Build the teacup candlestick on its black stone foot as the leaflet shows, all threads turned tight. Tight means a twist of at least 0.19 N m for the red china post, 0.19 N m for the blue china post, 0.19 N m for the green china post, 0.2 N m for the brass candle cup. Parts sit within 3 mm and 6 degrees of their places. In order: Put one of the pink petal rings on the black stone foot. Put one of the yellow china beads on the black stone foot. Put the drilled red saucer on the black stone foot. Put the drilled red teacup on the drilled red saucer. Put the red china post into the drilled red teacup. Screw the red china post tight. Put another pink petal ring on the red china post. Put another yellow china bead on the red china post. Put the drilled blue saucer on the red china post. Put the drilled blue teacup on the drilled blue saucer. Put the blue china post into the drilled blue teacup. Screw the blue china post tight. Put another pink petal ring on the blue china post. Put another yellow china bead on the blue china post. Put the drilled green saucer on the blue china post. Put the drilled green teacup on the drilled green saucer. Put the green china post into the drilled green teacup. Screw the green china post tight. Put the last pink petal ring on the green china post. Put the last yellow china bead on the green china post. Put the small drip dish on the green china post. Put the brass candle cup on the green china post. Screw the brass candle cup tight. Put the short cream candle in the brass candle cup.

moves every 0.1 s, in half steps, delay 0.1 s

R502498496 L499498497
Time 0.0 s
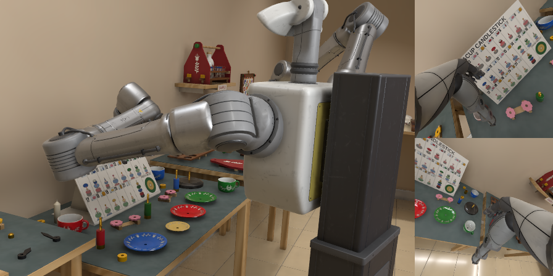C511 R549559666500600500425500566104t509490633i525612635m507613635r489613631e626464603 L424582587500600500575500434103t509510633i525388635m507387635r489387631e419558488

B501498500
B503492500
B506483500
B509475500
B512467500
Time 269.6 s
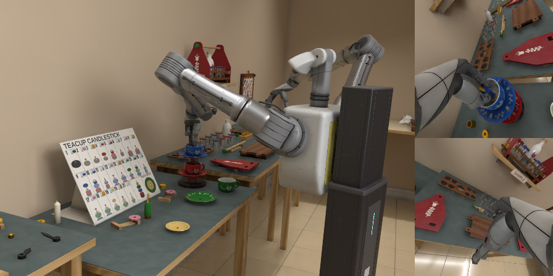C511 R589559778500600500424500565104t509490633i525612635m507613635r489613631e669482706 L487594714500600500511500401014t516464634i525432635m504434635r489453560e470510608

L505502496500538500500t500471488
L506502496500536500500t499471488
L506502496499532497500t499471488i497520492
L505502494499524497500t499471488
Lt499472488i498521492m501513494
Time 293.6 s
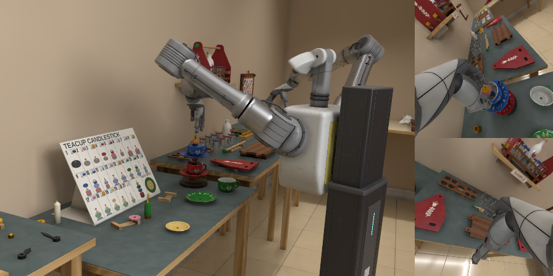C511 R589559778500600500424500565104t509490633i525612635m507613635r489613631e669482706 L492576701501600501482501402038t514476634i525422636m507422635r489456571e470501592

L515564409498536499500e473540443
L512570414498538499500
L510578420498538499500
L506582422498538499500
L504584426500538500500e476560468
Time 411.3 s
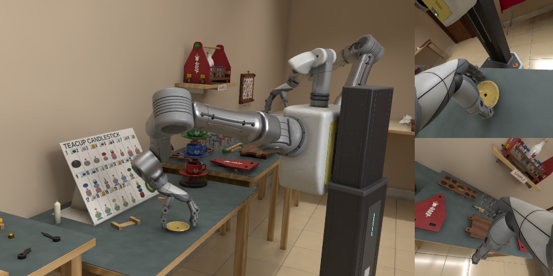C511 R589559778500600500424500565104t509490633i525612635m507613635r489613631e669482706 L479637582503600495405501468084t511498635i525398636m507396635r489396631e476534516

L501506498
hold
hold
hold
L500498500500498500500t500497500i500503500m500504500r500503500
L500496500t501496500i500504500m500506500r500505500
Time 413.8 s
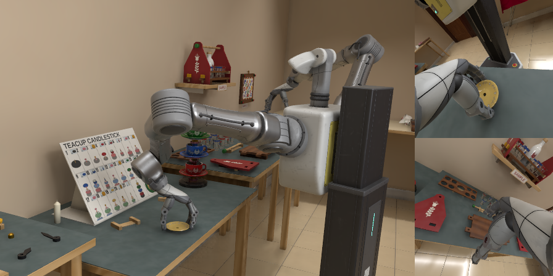C511 R589559778500600500424500565104t509490633i525612635m507613635r489613631e669482706 L479638582503600493406501467075t511497634i525408636m506404635r489408631e475534517

L503466524500492500500t500494501
L506460546500486500500t500494501
L507454569500480500500t500493500
L506448584500478500500t500493500
L507444591501476498500t500493500
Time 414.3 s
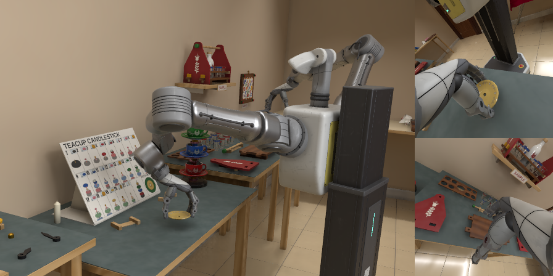C511 R589559778500600500424500565104t509490633i525612635m507613635r489613631e669482706 L480629591504600493409501459075t511497634i525408636m506404635r489408631e474533518

L508444594503474499500t500494500e478490538
L509446592503474499500t499494500e478490538
L509444592502474501500t499494500e478488543
L507442591502474501500t499493501e479484545
L508438590503474499500t499493501
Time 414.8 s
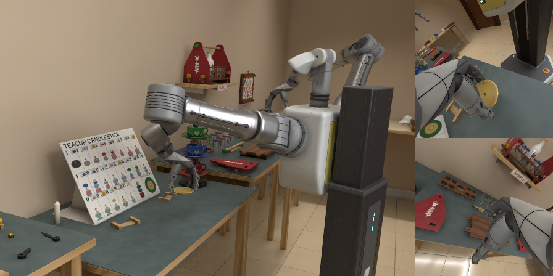C511 R589559778500600500424500565104t509490633i525612635m507613635r489613631e669482706 L481615616506600494421501439075t511497634i525408636m506404635r489408631e469530528

L506436589503472499500t499493501
L506434584503470499500t499493500
L507430582502468501500t499494500
L505428581502468501500t499494500
L505426579500468500500t499494500
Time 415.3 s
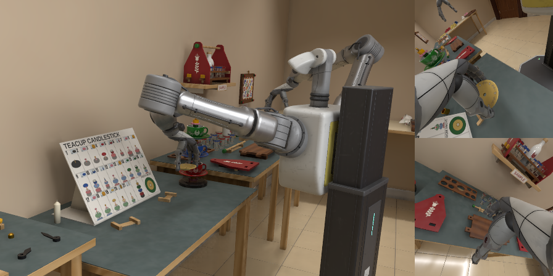C511 R589559778500600500424500565104t509490633i525612635m507613635r489613631e669482706 L483598639507600496439501420075t511497634i525408636m506404635r489408631e465525539

L504424576503468499500t499493500e497464546
L505422574503468499500t499493500e500458547
L507420573502466501500t499494500e503456551
L506422575502468501500t499494500e503458555
L506426577502470501500t499494500e505458561
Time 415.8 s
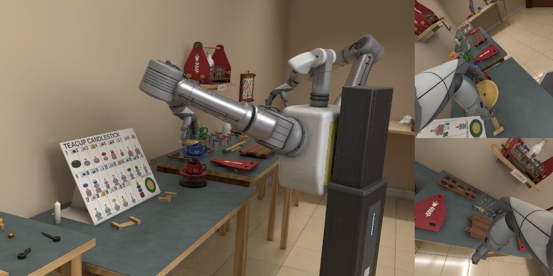C511 R589559778500600500424500565104t509490633i525612635m507613635r489613631e669482706 L484578660508600498465501406075t511497634i525408636m506404635r489408631e464515552

L505432581502474501500t499493500e506460568
L508436585502478501500t499493501e508464576
L510444590502484501500t499494501e508470585
L510454595502490501500t499494501e509476592
L510470599503498499500t499493500e509488601
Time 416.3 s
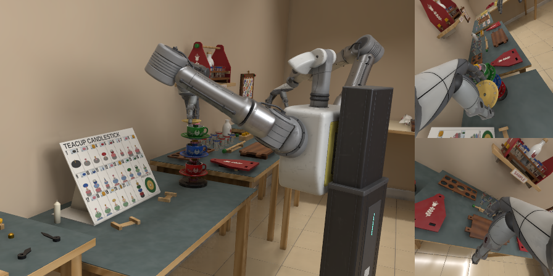C511 R589559778500600500424500565104t509490633i525612635m507613635r489613631e669482706 L486560683508600500487501401075t511497634i525408636m506404635r489408631e466504571

L512482603503506499500t499493500e509502606
L512492599502510501500t499493500e509512606
L513498590502510501500t499493500m500502500e511518598
L508506567t499493500e510518573
L504510540502504501500t498493500e507516548
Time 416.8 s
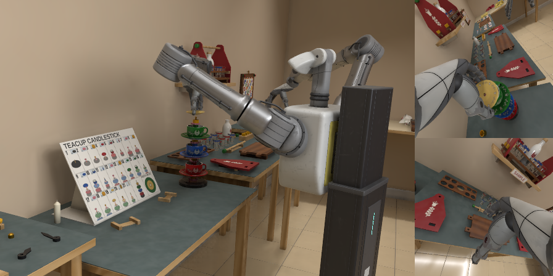C511 R589559778500600500424500565104t509490633i525612635m507613635r489613631e669482706 L489556710509600500483501401075t511497634i525408636m506404635r489408631e469504597

L501506516t498493500
Lt498493500
Lt498493500m500501500
Lt498493500
Lt498493500
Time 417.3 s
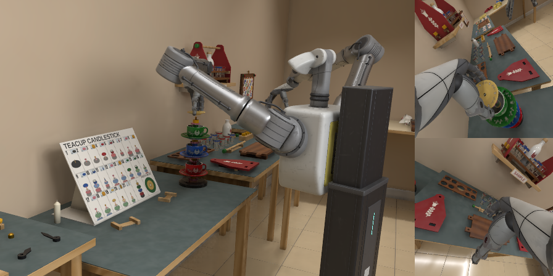C511 R589559778500600500424500565104t509490633i525612635m507613635r489613631e669482705 L490557716508600500481502402075t511497634i525408636m506404635r489408631e470506603

Lt498493500
Lt498493500
Lt498493500
Lt498493500
Lt498493500
Lt498493500
Lt498493501
L500500496t498493501
L500504496t498493500
L500508496t498493500
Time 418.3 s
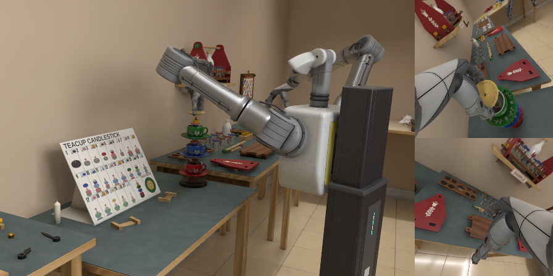C511 R589559778500600500424500565104t509490633i525612635m507613635r489613631e669482705 L490558716508600500481502402075t511497634i525408636m506404635r489408631e470506603

L499508497t498493500
L501508498t498493500
L502508496t498493500
L502506496t498493500
Lt497493500
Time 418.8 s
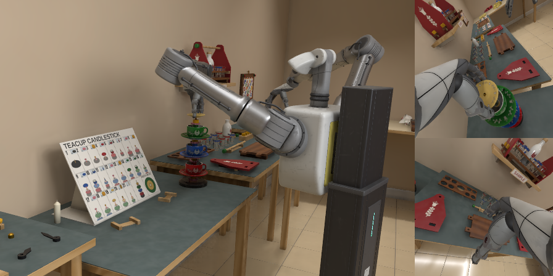C511 R589559778500600500424500565104t509490633i525612635m507613635r489613631e669482705 L490560716508600500481502402075t511497634i525408636m506404635r489408631e470507603

Lt497493500
Lt497493500
Lt497493500
L499500497t497493500
L499506497t497493500
L500510496t497493500
L502512496t497493500
Lt497493500
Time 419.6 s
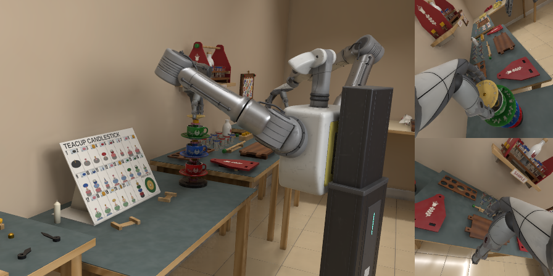C511 R589559778500600500424500565104t509490633i525612635m507613635r489613631e669482705 L490562716508600500481502402075t511497634i525408636m506404635r489408631e469508603

L499502497t497493500
Lt497493500
Lt497493500
L502498496t497493500
Lt498496500i500502500
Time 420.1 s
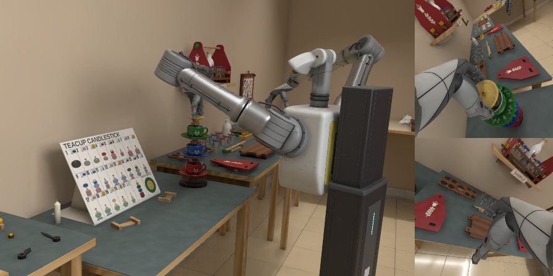C511 R589559778500600500424500565104t509490633i525612635m507613635r489613631e669482705 L490563716508600500481502402075t511497634i525408636m506404635r489408631e469508603

Lt500499500i500501500m500501500r500501500
Lt500501500i500499500m500499500r500499500
hold
Lt500501500i500499500m500498500r500498500
Lt500501500i500498500m500498500r500498500
Lt499504500i500496500m500495500r500495500
Lt499506500i500489500m500492500r500489500
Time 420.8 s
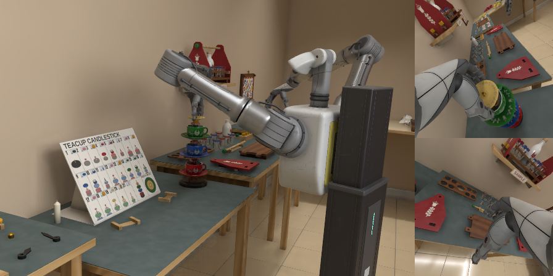C511 R589559778500600500424500565104t509490633i525612635m507613635r489613631e669482705 L490563716508600500481502402079t510499634i525406636m506402635r489406631e469508603

Lt499509500i500488500m500490500r500487500
Lt499508499i500490500m500490500r500488500
L499492497i500493500r500492500
L499476497t500501500
L497464496500498500500i500498500
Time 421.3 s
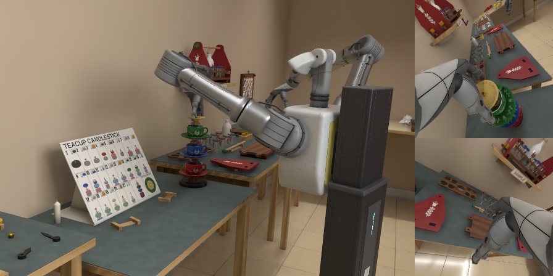C511 R589559778500600500424500565104t509490633i525612635m507613635r489613631e669482705 L490563716508600500481502402103t509510633i525391636m507389635r489390632e469508603

L490464497500492500500e509482500
L474478498500486500500e507486499
L448502500501482503500
L427526503501480503500
L414546501501478503500
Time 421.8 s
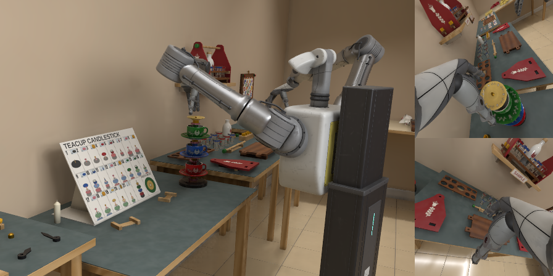C511 R590559778500600500424500565104t509490633i525612635m507613635r489613631e669482705 L484557716508600501490502401103t509510633i525390636m507388635r489388632e470505602

L414558497501478503500e487524503
L419570488498480504500e487526498
L425574484500480504500e484530496
L430580480500478504500e483530494
L430582473501478503500e484530492
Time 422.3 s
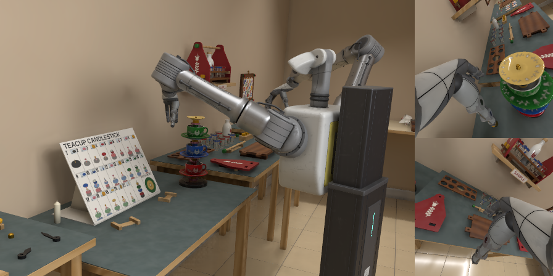C511 R589559778500600500424500565104t509490633i525612635m507613635r489613631e669482705 L462573715505600501509501400103t509510633i525390636m507388635r489388632e467512601

L431580472501476503500
L434580475500474504500
L444586478498472504500
L455594482498472504500
L471600487498472504500
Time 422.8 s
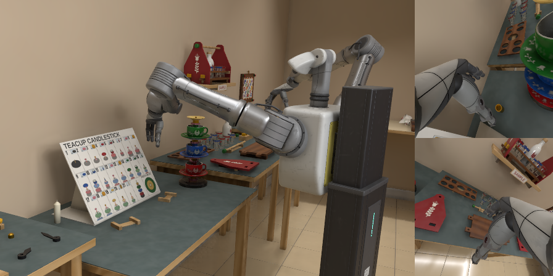C511 R589559778500600500424500565104t509490633i525612635m507613635r489613631e669482705 L444595709503600501531500405103t509510633i525390636m507388635r489388632e463520600

L481602493500474504500e487562520
L489600495501476503500e489568521
L496588495501480503500e491568518
L499566497499484502500
L501540498
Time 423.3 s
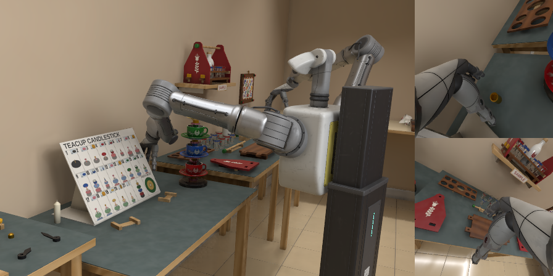C511 R589559778500600500424500565104t509490633i525612635m507613635r489613631e669482705 L439622708500600500552500414103t509510633i525390636m507388635r489388632e460535603

L501516498502496501500
hold
hold
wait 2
Lr500505500
Li500498499r499530497
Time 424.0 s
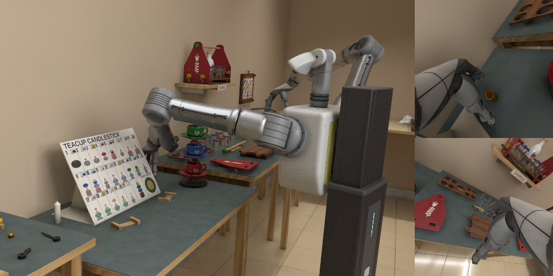C511 R589559778500600500424500565104t509490633i525612635m507613635r489613631e669482705 L439627708500600501556501417103t509510633i525390636m507388635r489388632e459540604

Lm500499500r499562473
Li501497499r500559450
Lr498534449
Lr501508466
Li500497499
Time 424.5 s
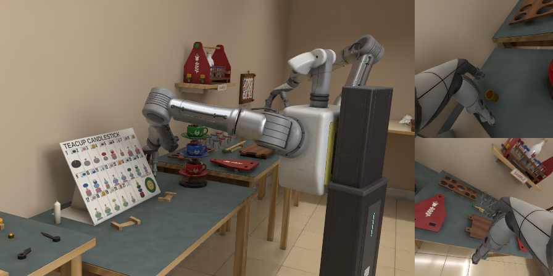C511 R589559778500600500424500565104t509490633i525612635m507613635r489613631e669482705 L439627708500600501556501417103t509510633i525390636m507387635r487456586e459540604

Lt500501500r501500494
Lt501496501i500501500m500503500
Lt501492501i500504500m500506500r500500499
Lt502489501i500507500m500509500
Li500506499m500510500
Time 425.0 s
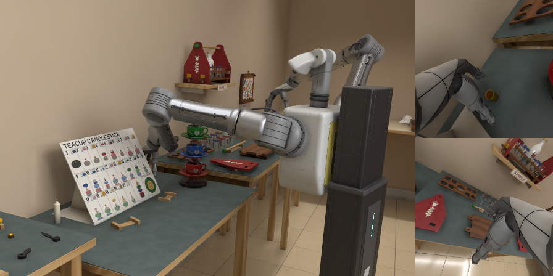C511 R589559778500600500424500565104t509490633i525612635m507613635r489613631e669482705 L439627708500600501556501417098t509507634i525394637m507390635r489456571e459540604

Lm500511500
Lt501497499i500504499m500511500
Lt501494499i500507499m500511500
Lt501491500i500509500m500511500
Lt502491500i500511500m500505500
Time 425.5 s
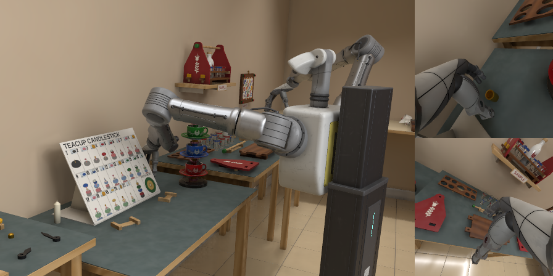C511 R589559778500600500424500565104t509490633i525612635m507613635r489613631e669482705 L439627708500600501556501417074t511496634i525403636m506407635r489456571e459540604

Lt502490500i500505500m500505500
Lt500497500i500504500
L502500496t501497500i500505500m500505500
L500510496t501497500m500505500
L499520497i500505500m500505500
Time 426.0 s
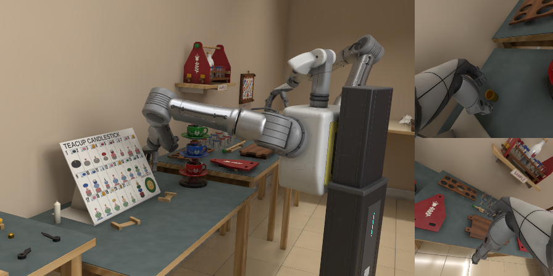C511 R589559778500600500424500565104t509490633i525612635m507613635r489613631e669482705 L439627708500600501556501417054t513485634i525414636m506416635r489456571e459540604

L499528497498500499500t501496500i501505500m500505500
L501530498t501496500i501505500m500505500
L501528498t501496500i500505500m500505500
L501522498t501496500i500506500m500505500
L501512498t501496500i500506500m500505500
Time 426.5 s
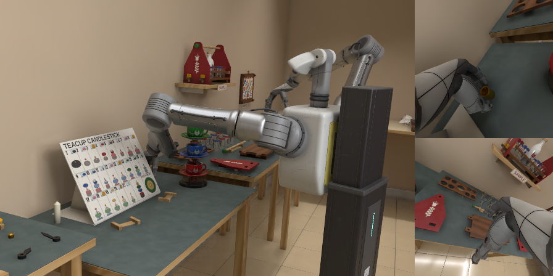C511 R589559778500600500424500565104t509490633i525612635m507613635r489613631e669482705 L439634708500600499556499417040t514479634i526422636m506424635r489456571e459545605

Lt501496500i500506500m500505500
Lt501496500i500506500m500505500
Lt501496500i500506500m500505500
Lt501496500i500506500m500506500
Lt501496500i500506500m500506500
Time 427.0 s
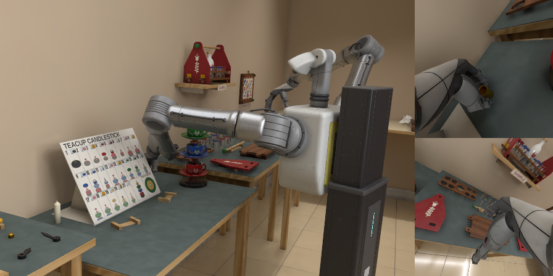C511 R589559778500600500424500565104t509490633i525612635m507613635r489613631e669482705 L439636708500600500556500417026t515474634i526431636m506431636r489456571e459547606

Lt500501500i500506500m500501500
Lt501491498i499504498m500504498
Lt502478494i498508496m500509495r500500497
L499498497t503469490i497511495m500512494
Lt502476493i498510496m500510495r500500497
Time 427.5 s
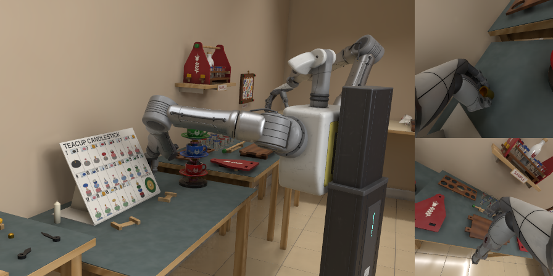C511 R589559778500600500424500565104t509490633i525612635m507613635r489613631e669482705 L439636708500600500556500417021t515472634i526435635m506435635r489456571e459547606

Lt502476493i498512496m499511495r500500497
Lt502476493m499512495r500500497
Lt502475492r500500497
Lt502475492i498513496r500499497
L501496498t502474491m500513494r500499497
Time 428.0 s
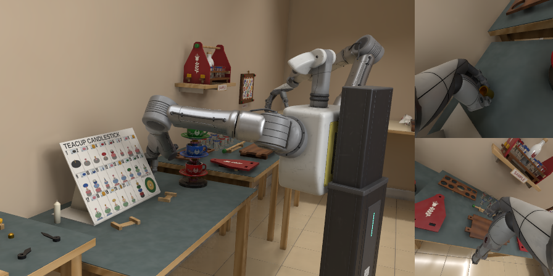C511 R589559778500600500424500565104t509490633i525612635m507613635r489613631e669482705 L439636708500600500556500417019t515471634i526435635m506435635r489456566e459547606

Lt502474491r500499497
Lt502473491i497514495r500499497
Lt502473491m499514494
Lt503472490r500499499
L502490496t503471489i496515494r500499499
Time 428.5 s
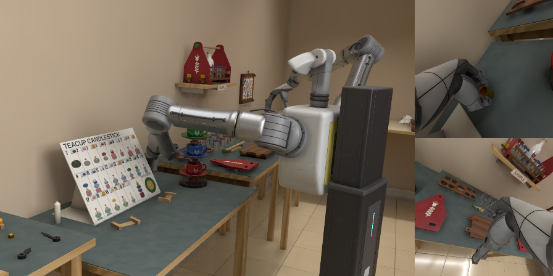C511 R589559778500600500424500565104t509490633i525612635m507613635r489613631e669482705 L439636708500600500556500417019t515470634i527435636m507435635r489455561e459547606

L505478496500498500500t503470489m499515493e503480504
L514462487500496500500t503470489
L525448473500492500500t503470489i497516494
L539438459500490500500t503469488i497517493m499516492
L551428449500488500500t503469488
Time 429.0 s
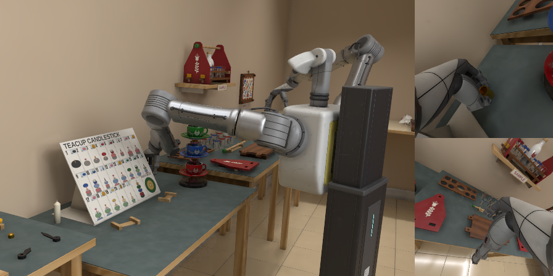C511 R589559778500600500424500565104t509490633i525612635m507613635r489613631e669482706 L442629705500600500558500419019t515470634i526435636m507434636r489454560e458541603

L559420447500486500500t503469488e501440458
L558416449498484499500t503469489e508432463
L553410458498480499500t503469489e512432472
L548402464498478499500t503469489e516432481
L543396473498474499500t503469488e522430491
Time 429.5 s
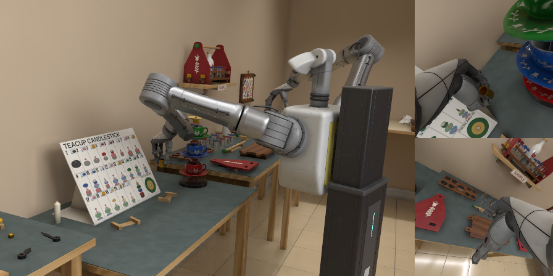C511 R589559778500600500424500565104t509490633i525612635m507613635r489613631e669482705 L455609693499600501569501428019t515470634i526435635m507435635r489454560e459526591

L537394481498472499500t503469488e527428500
L533392488498470499500t503469488m499515493e532428507
L530388493498468499500t503469488i497516494e536428514
L530388502498466499500t503469489e543430526
L533390510498464499500t502469489e548432538
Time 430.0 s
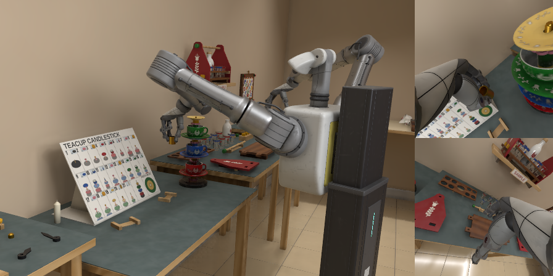C511 R589559778500600500424500565104t509490633i525612635m507613635r489613631e669482706 L465582689500600500585500447019t515470634i526435635m506435635r489454560e466508590

L539400525498462499500t502469489e552438556
L545408539498462499500t502469489
L552426556499462502500t502469488
L559448573499462502500t502469488
L559468582500466500500t502469488
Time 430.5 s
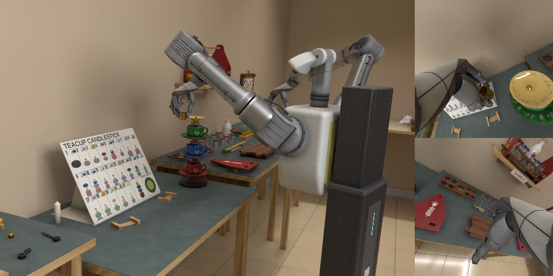C511 R589559778500600500424500565104t509490633i525612635m507613635r489613631e669482706 L475557697500600500598500479019t515470634i525435636m506435635r489454560e479493604

L556484580500468500500t502469488e573500612
L541498559500474500500t502469488e563506588
L526510533500482500500t502469488i498517493
L510512512502490501500t501469488
Lt501469488
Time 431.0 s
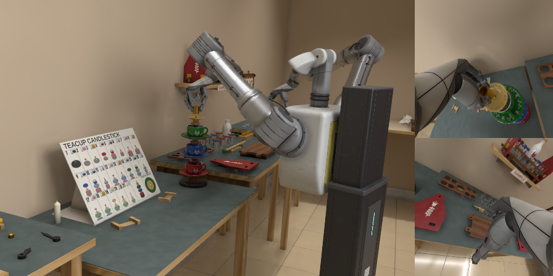C511 R590560778500600500424500565104t509490633i525612635m507613635r489613631e669482705 L487554715501600499600499505019t515470634i526435636m506435635r489454560e495492628

Lt501469489i496516494
Lt501469488
L503498499t501469488
Lt501469488
L501500498t501469488
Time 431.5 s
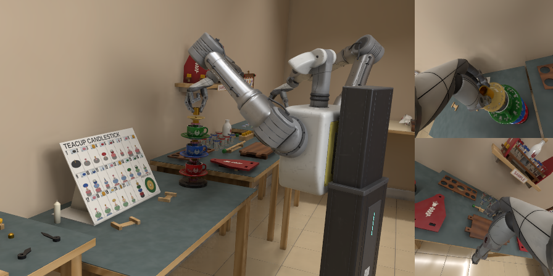C511 R589559778500600500424500565104t509490633i525612635m507613635r489613631e669482705 L488555716500600500600500506019t515470634i526435636m506435635r489454560e496493629

L501504498t501469488i497517493
L501506498t501469488
L501506498t501469488
L500506496t501469488
L500506496t501469488
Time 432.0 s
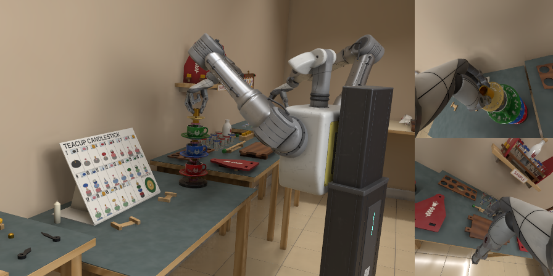C511 R589559778500600500424500565104t509490633i525612635m507613635r489613631e669482705 L488557716500600500600500506018t515470634i527435635m506435635r489454560e496494630

L500506496t501469488
Lt501469488
L499498497t501469489
Lt501469489
Lt501469488
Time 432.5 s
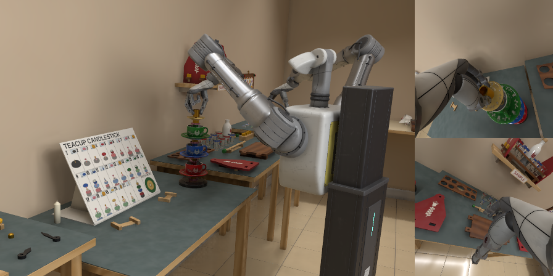C511 R590559778500600500424500565104t509490633i525612635m507613635r489613631e669482705 L488558716500600500600500506018t515470634i527435635m506435635r489454560e495494630

Lt501469488
L502498496t501469488
Lt501469488
Lt500469488
L502500496t500469488
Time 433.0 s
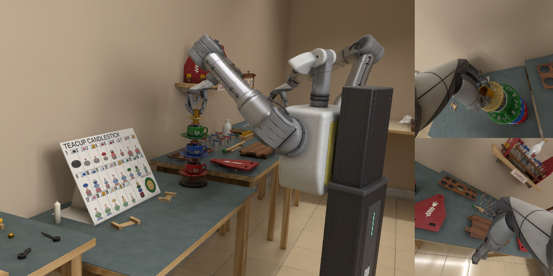C511 R589559778500600500424500565104t509490633i525612635m507613635r489613631e669482705 L488558716500600500600500506018t515470634i527435635m506435635r489454560e495494630

L502504496t500469488
Lt500469488
Lt500469488
Lt500469488i496517493
Lt500469488
Lt500469488
L501498498500516500500t500469488
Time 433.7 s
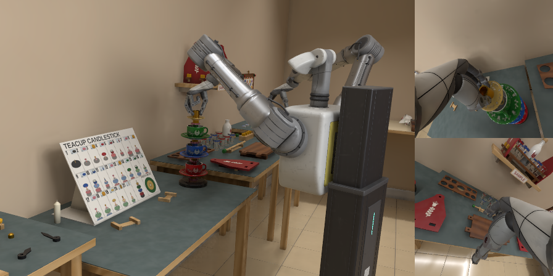C511 R589559778500600500424500565104t509490633i525612635m507613635r489613631e669482705 L488559716500600500600500506018t515470634i527435635m506435635r489454560e495494630

L503498499500540500500t500469488
L503498499501566498500t500469488
L501498498501586498500t500469488e440512438
L501500498501596498500t500469488
L503500499501600498500t500469488
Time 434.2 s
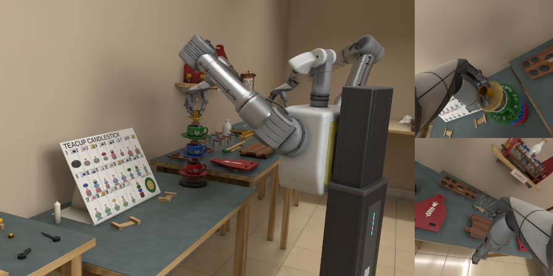C511 R589559778500600500424500565104t509490633i525612635m507613635r489613631e669482705 L488559716500600499593500464018t515470634i527435635m505435635r489454560e486495620

L504502497501600498500t500469488e440540438
L504504497501600498500t500469488
L505504498501600498500t500469488m501514494
L504506497501600498500t500469488
L504506497501600498500t500469488
